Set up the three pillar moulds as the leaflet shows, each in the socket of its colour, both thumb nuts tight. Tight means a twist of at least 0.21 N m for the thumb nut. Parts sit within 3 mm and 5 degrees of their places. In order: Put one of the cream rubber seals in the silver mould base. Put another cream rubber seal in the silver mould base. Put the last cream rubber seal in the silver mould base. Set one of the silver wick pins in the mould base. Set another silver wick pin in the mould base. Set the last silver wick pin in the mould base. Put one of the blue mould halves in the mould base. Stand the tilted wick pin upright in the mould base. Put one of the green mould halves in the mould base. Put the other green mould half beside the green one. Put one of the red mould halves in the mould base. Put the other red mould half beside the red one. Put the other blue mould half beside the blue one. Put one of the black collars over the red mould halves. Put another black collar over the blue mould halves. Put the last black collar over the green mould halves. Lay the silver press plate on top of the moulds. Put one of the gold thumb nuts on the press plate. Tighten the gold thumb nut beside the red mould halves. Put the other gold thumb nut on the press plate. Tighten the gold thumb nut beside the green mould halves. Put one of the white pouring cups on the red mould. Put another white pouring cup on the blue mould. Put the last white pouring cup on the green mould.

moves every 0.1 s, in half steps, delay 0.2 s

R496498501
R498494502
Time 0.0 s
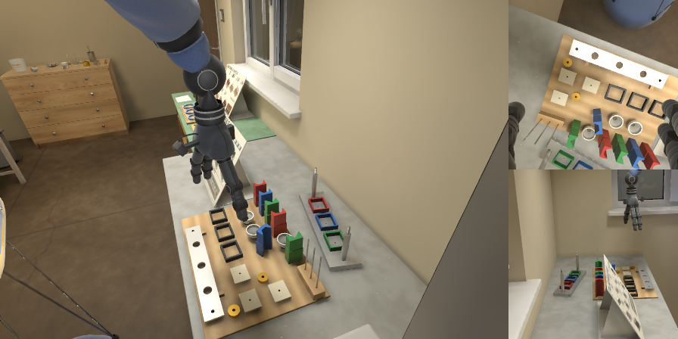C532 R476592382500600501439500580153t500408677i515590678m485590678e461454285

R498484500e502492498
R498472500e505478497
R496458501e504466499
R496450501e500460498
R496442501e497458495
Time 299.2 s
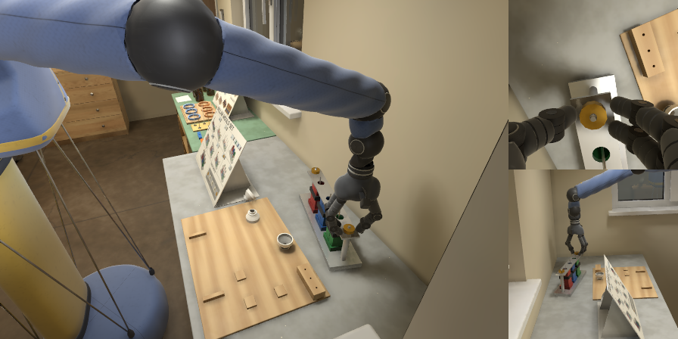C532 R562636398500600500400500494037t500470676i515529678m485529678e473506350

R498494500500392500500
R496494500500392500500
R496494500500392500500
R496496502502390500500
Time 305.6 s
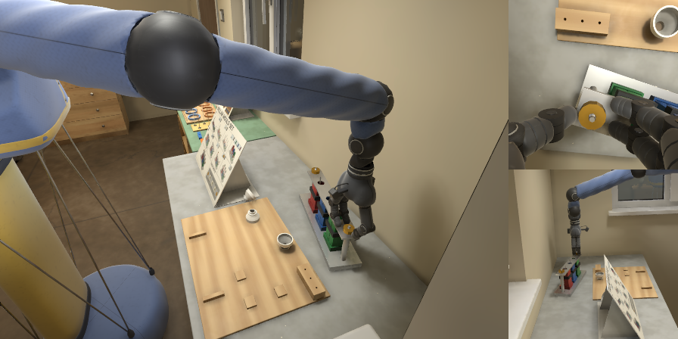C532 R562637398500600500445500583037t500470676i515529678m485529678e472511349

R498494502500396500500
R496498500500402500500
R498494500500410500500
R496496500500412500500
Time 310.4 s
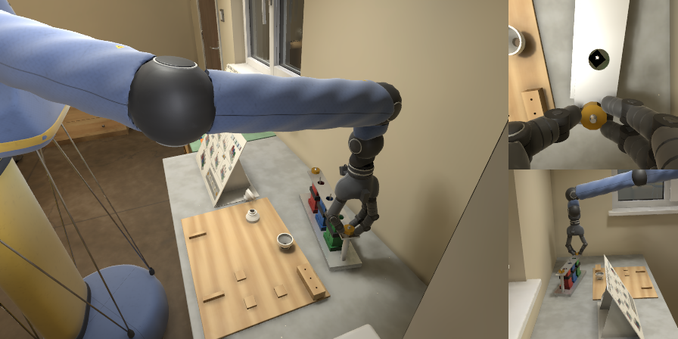C532 R562637398500600500600500497021t500475677i515518678m485519678e469527347

R498496502500556500500t500501500i500499500m500499500
R498496502500522500500t500498500i500501500m500501500
Rt500497500i500502500m500502500
R496496502500484500500t500497500i500503500m500503500
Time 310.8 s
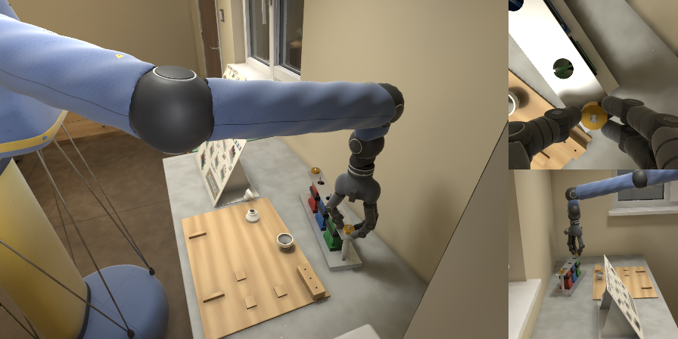C532 R562637398500600500585500447023t500475677i515519679m485520679e469529347

R496496502500446500500t500495500i500507500m500506500
R496496502500414500500i500508500m500507500
R498496500500398500500t500498499i500506499m500505499
R498496500500394500500e509482511
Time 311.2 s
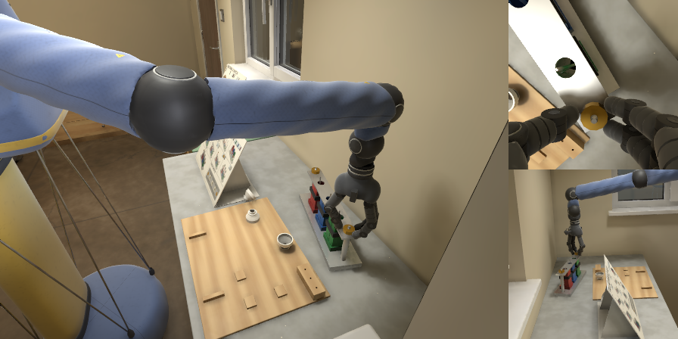C532 R562637398500600500595500469033t500470677i515524679m485525679e469528347

R496496500500394502500t500501500
R496494500500396502500i500501500
R496496500500396502500
R496496500502396500500
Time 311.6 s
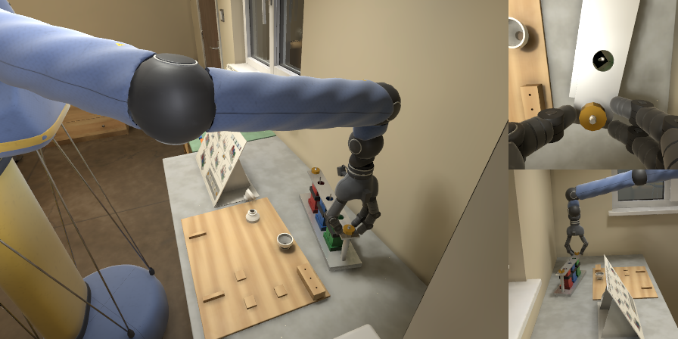C532 R562637398500600500586500551037t500469677i515529678m485529678e470523348

R498496502502396500500e509480511
R498496500500396500500
R498494502500396500500
R496496500500396502500
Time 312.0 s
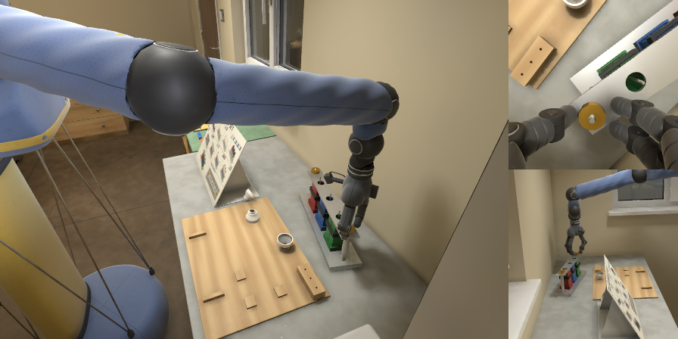C532 R562637398500600500537500593037t500470677i515529678m485529678e471519348

R496496500500396500500
R498496502500396500500e509476517
R496496500500396500500
R498494502500396500500
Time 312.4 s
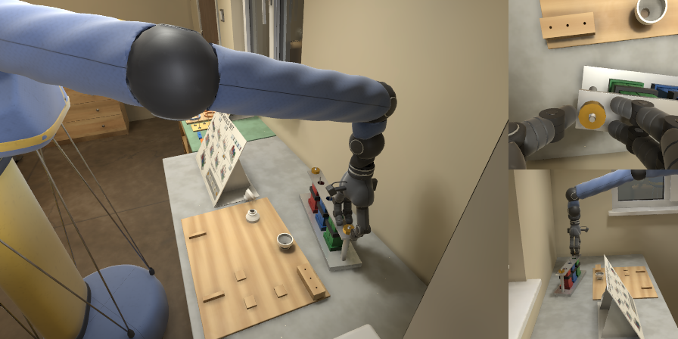C532 R562637398500600500455500589037t500470677i515529678m485529678e472514348

R496496500500396502500
R498494500500396502500
R496494502500394500500
R496494502500392500500e511476521
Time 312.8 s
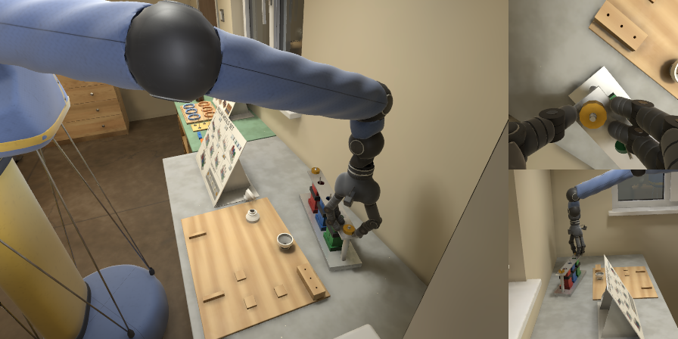C532 R562637398499600500409499542037t500470677i515529678m485529678e473509350

R496496500500390500500
R498494500500390500500
R498496500502392500500
R496496502500392502500
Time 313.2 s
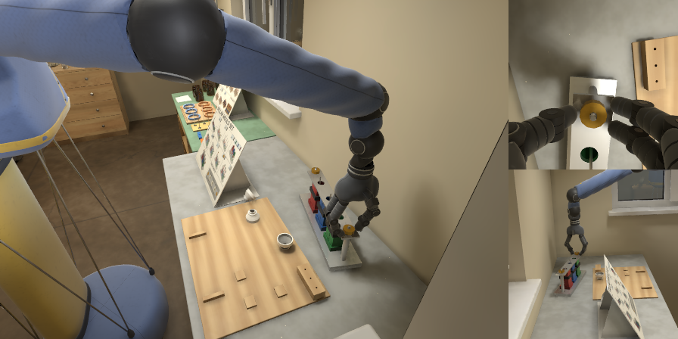C532 R562637398500600500406500466037t500470677i515529678m485529678e474502352

R498496500500390500500e510472529
R498496502500390500500
R498494500500390500500t500504500i500496500m500497500
R496494502500390502500t500505500m500496500
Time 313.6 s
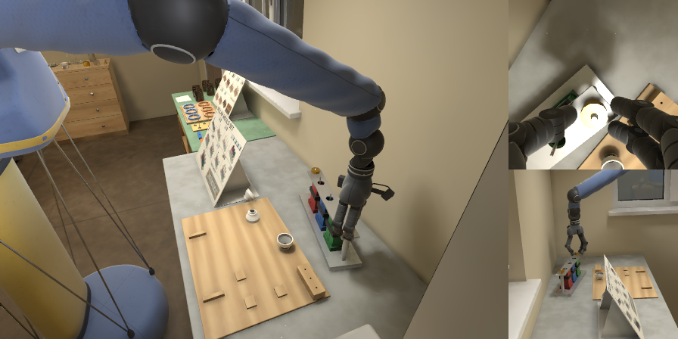C532 R562637398500600500458500409037t500470677i515529678m485529678e475495356

R496494500500392502500t500505500i500495500
R498496500500428500500t500505500i500495500m500496500
R496496500500470500500t500500499i500496500m500496500
Rt500500499i500495500m500496500
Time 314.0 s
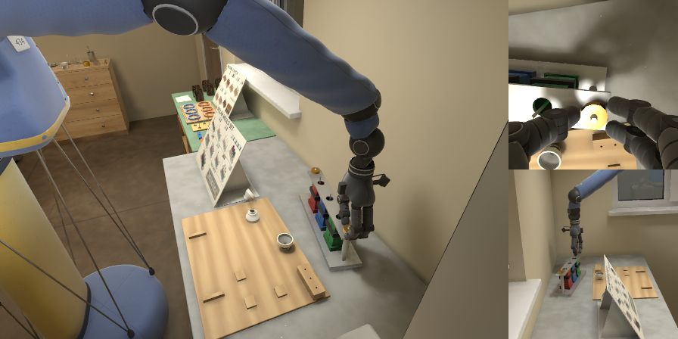C532 R562637398499600500533500406029t500474677i515524678m485525678e476489360

R498496498i500496500m500496500
R498496500500506498500i500495500m500496500
R498496502500540498500t500499500i500495500m500496500
R496496502500580498500t500503499i500499499m500499499
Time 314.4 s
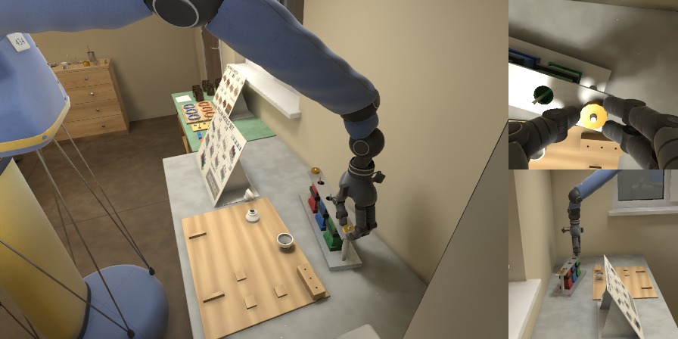C532 R562637398500600500537500407025t500473676i515519678m485521678e476489360

R496498502500604500500t500511496i500494497m500494497
R494498500500610500500t500519494i500488495m500487495
R494496502500610500500t500521492i500484494m500483494e499544492
R494496502500608498500i500484494
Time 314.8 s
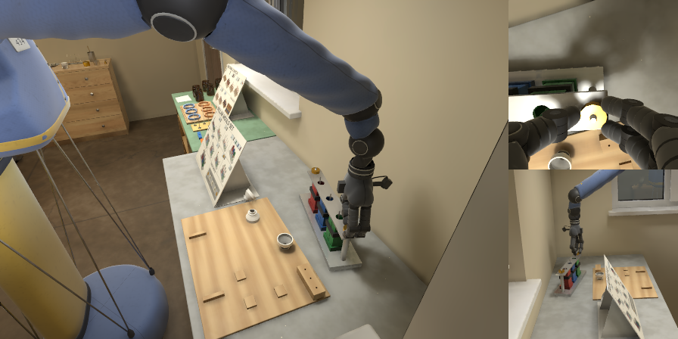C532 R563637398500600500482500402021t500475675i515518677m485520677e475495355

R494496502500608498500t500520492i500483494m500483494
R494496502500608500500
R494496504500610500500e500538504
R494496504500610500500
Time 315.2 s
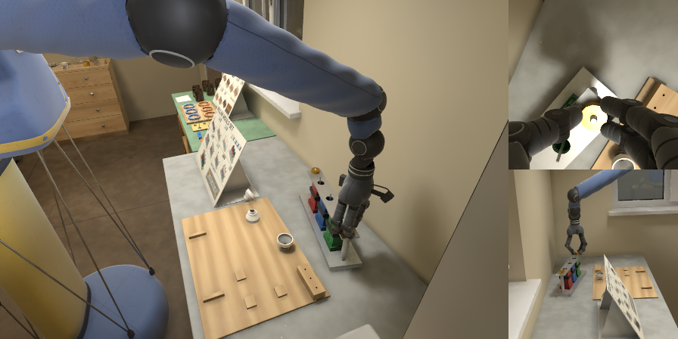C532 R563637397500600500417500444020t500476676i515517677m485519677e474502351

R496496504500608498500
R496496504500608498500
R496496506500606498500
R496498506500604500500e503532512
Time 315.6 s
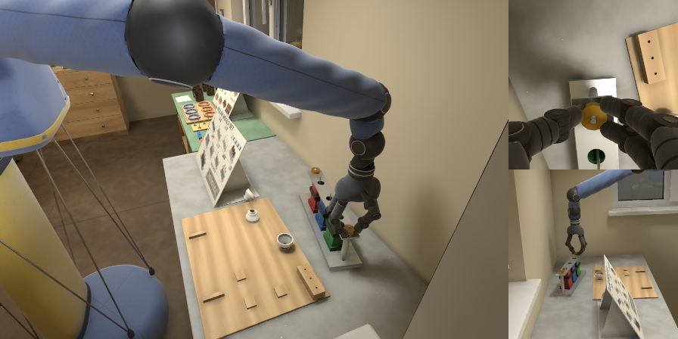C532 R562637397500600500402500519019t500476676i515517678m485519677e472508349

R498496506500604500500
R498496506500604498500
R498496506500604498500
R498496504500602498500
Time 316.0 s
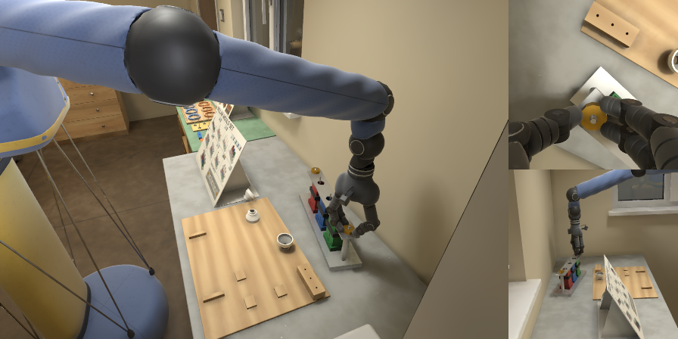C532 R562637397500600500442500581020t500476676i515516678m485519677e471514348

R500496504500588500500e501520514
R500496504500564500500e507502518
R500496504500548498500e509494515
R500496504500542498500
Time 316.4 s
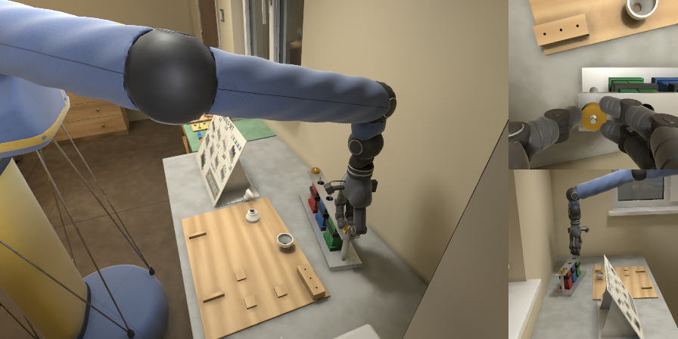C532 R562637398499600500510500600019t500476676i515516678m485519677e471517348

R500496502500540500500
R500496502500540500500
R500496502500542498500
R500496502500542498500e505498512
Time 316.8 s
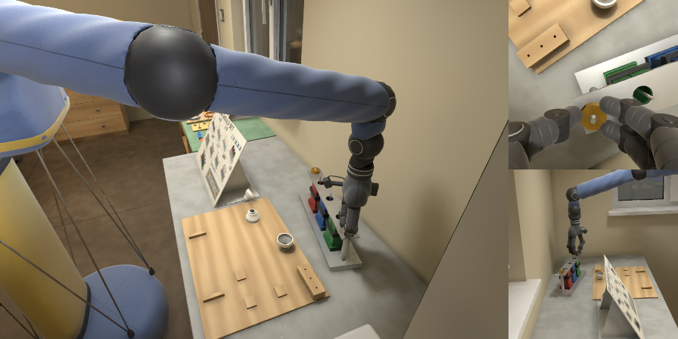C532 R562637398499600500535500594019t500476676i515516678m485519677e471517348

R500496502498542500500
R500496502498540500500e505498518
R500496502500542498500
R500496500500542498500
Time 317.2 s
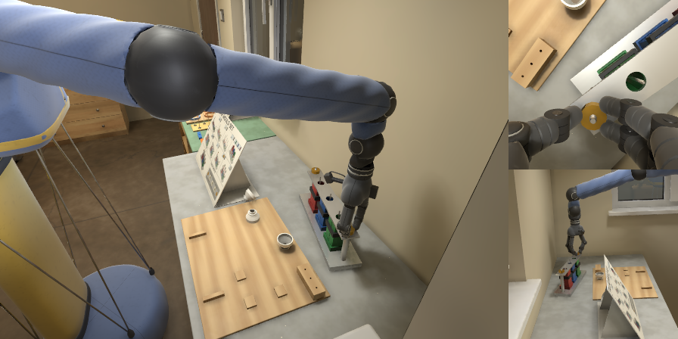C532 R562637398499600500562500579019t500476676i515516677m485519677e471517348

R500496500500536500500
R500496500500524500500t500521491i500486494e507500516
R500496500500516498500
R500496500498514498500e505494514
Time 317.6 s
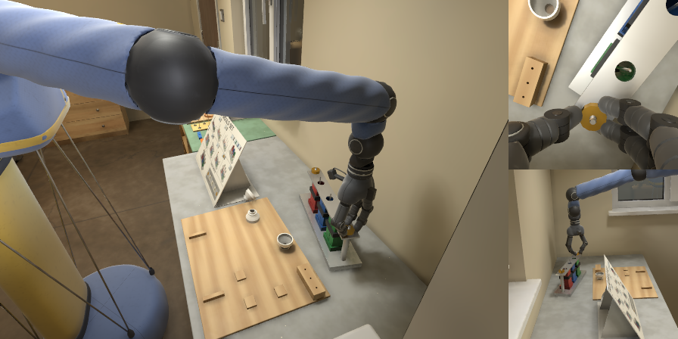C532 R562637398499600500580500560019t500476676i515515677m485519677e471517348

R496496500500498500500e505506512
hold
hold
hold
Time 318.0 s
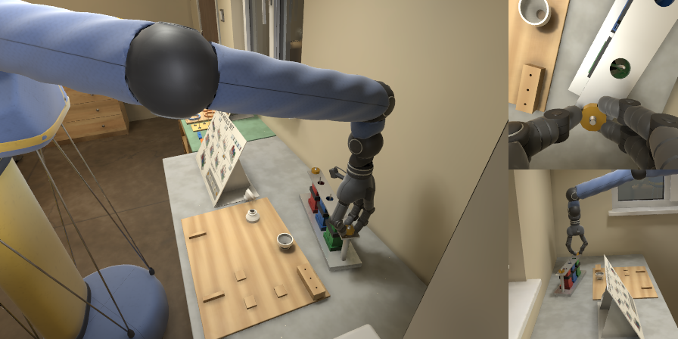C532 R562637398500600501582500558019t500476676i515515677m485520678e471517347

hold
Rt500515495i500491497m500487496
Rt500504499i500497499m500496499
R498494500t500499500i500501500m500501500
Rt500498500i500502500m500502500
Rt500497500i500503500m500503500
Rt500497500i500503500m500503500
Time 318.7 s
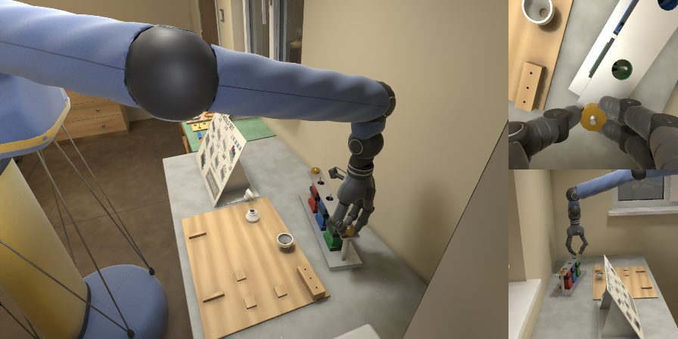C532 R562636398500600501582500558024t500474676i515517678m485522678e471516347

Ri500502499
Rt500501499
Rt500503500
Rt500503500
R496494502
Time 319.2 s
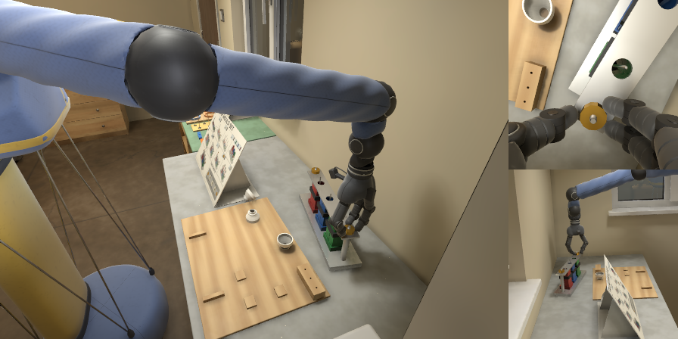C532 R562636398500600501582500558028t500472676i515520677m485525678e471516347

R494482502
R490466505t500497500i500506501m500505500e502478502
R475450510500502500500t500487500i500517501m500513500e499452490
R453446519500504500500t500487500i500517501m500513500e494454476
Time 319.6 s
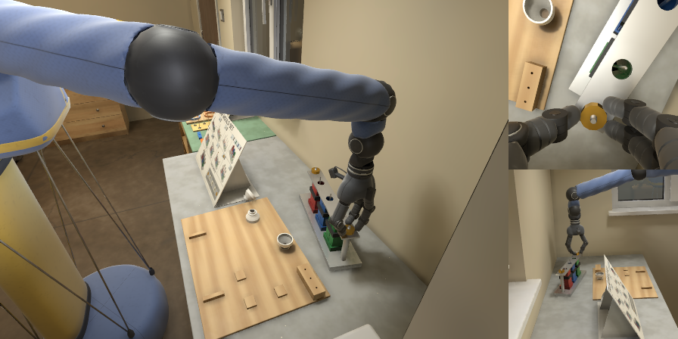C532 R562635398500600500582500558027t500474676i515520677m485525678e471514346

R426462527500506500500i500512500e486464463
R404486532500508500500t500496500m500504500e485476461
R392520537500510502500i500502500e486498469
R392552539500510502500
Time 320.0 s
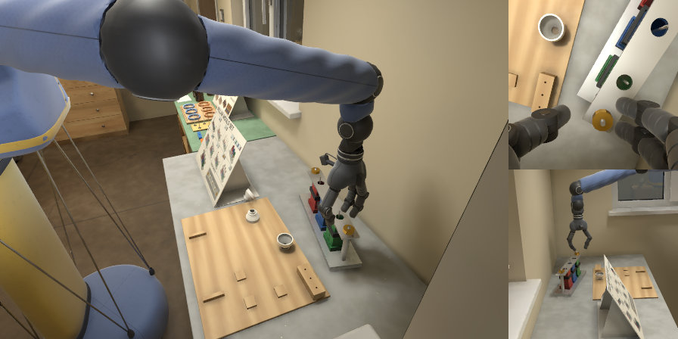C532 R551626402501600500584499555054t500461676i515537678m485538678e468504337

R398576537500508502500i500501500
R408586532500508502500
R426582527
R443570520502504500500
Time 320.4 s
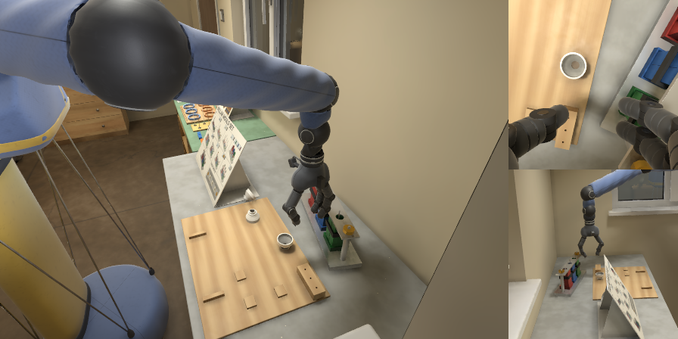C532 R527641410500600499587500549056t500460676i515539678m485538678e465511333

R465552512
R480532505500502500500
R492514503
hold
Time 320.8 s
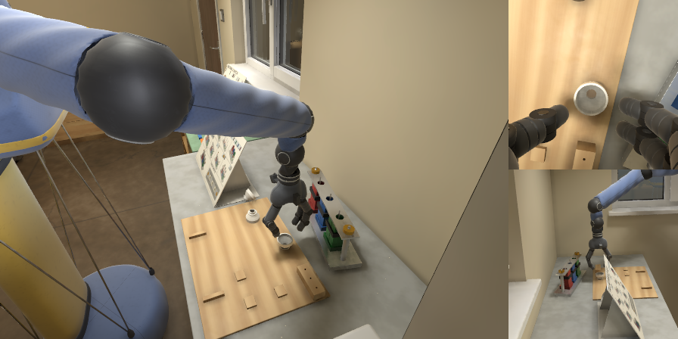C532 R520652413500600500588500547057t500460676i515539678m485538678e464518333

hold
R498498500
R496506500
R496516500
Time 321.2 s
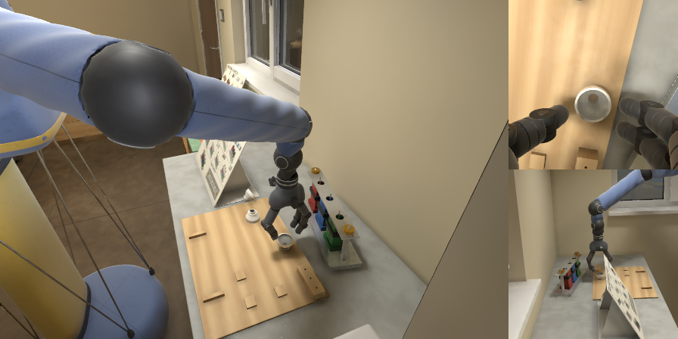C532 R519654413500600500589500547057t500460676i515539678m485538678e464519333

R494524500
R496528500
R496526500
R496522500
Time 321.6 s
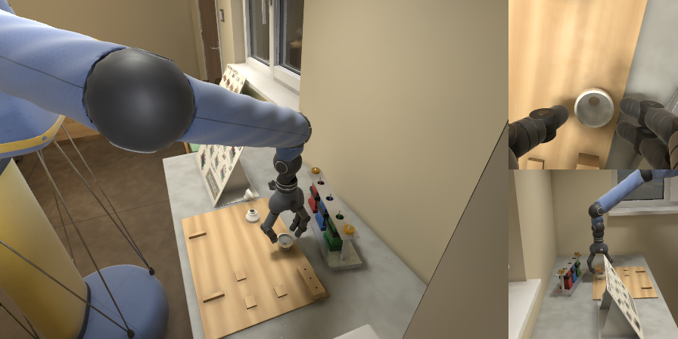C532 R519660413500600499589500547057t500460676i515539678m485538678e464522335

R496516500
R498510500
R498502502
hold
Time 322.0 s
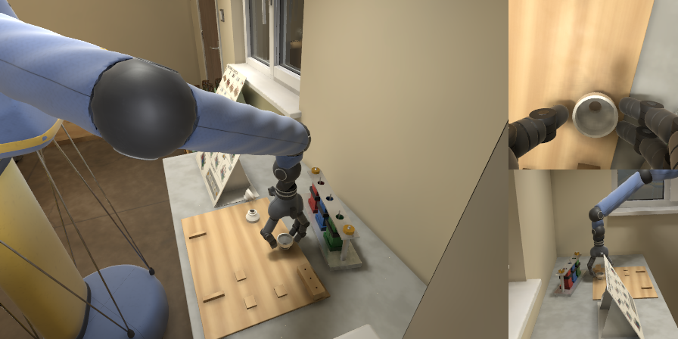C532 R519663412500600499589500546057t500460676i515539678m485538678e464524335

Rt500503500i500496500m500496500
Rt500504500i500495500m500495500
Rt500504500i500495500m500495500
Rt500504500i500495500m500495500
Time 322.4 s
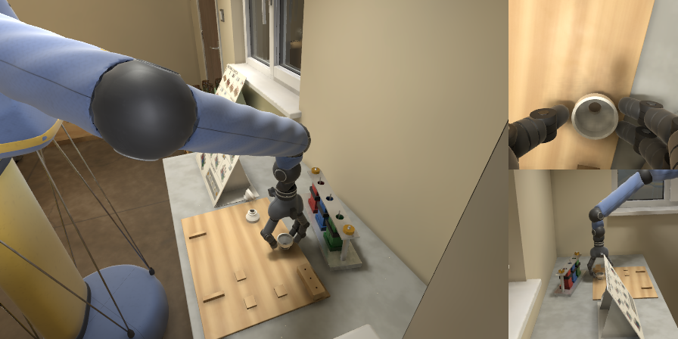C532 R519664413500600500589500547052t500462676i515536678m485536678e464524335

Rt500504500i500495500m500495500
Rt500499500i500495500m500495500
Rt500501500i500499500m500498500
Rt500505499i500498499m500497499
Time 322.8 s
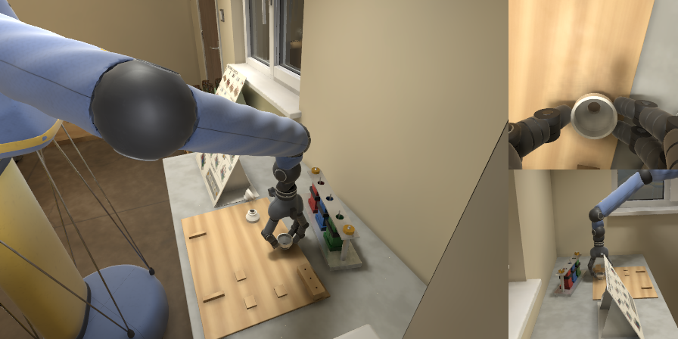C532 R519664413500600500589500547045t500464676i515532678m485532679e464524335

Rt500507499m500498499
Ri500497499m500497499
Rm500496499
hold
hold
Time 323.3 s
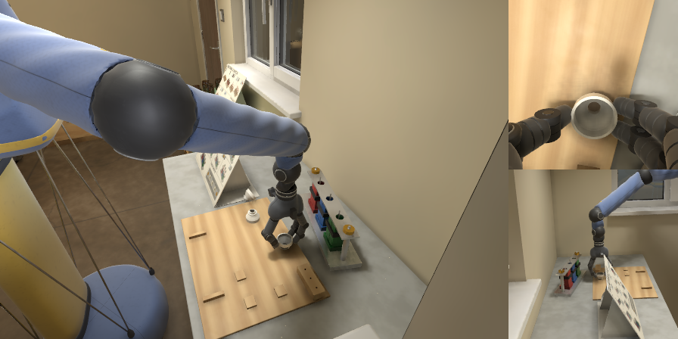C532 R519664413500600500589500547044t500465676i515532678m485532678e464524335

R498482502
R502466506
R513442519502504500500
R522426533500508500500
R535410550500512500500e527466540
R546402565498514500500
